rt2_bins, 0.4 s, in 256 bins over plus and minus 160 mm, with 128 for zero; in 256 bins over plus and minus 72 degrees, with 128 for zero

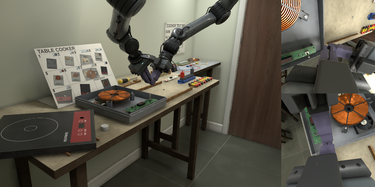R 347 133 910, 2 64 -77, 100 -3 0, 3. L 349 158 926, -2 -57 -82, -2 -82 57, 8. Base. Camera -396 927 1195, 68 -66 -30, -69 -72 2

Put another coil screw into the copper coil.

0 128 128 128 128 128 128 213 128 128 128 128 128 128 254 128 128 128
